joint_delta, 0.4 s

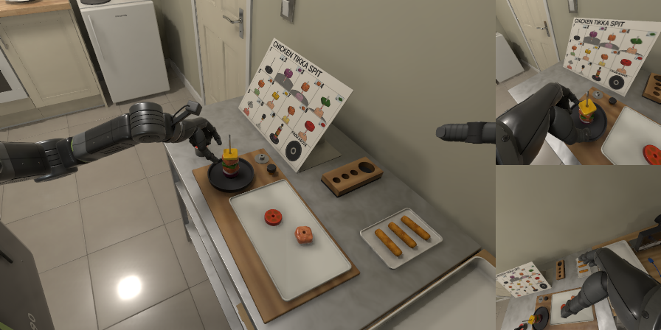R joints 91 56 -42 98 -98 90 -84, 504 -257 504, 28 77 -57, 81 -51 -29, 96, tips 15 -12 123, 21 106 124, 4 106 125, -13 107 122, -28 104 102. L joints 27 42 -27 122 17 -88 95, 499 242 153, 40 -37 -84, -69 -72 -1, 37, tips 15 -11 124, 15 -82 126, 7 -44 74, -10 -40 66, -21 -39 59. Torso joints 390. Camera 189 -271 675, 45 55 -70, 78 -62 2

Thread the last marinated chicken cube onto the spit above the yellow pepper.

R501499500499500501500500 L518377398511346450594500t500500500i500500500m500500500r500500500l500500499 T499
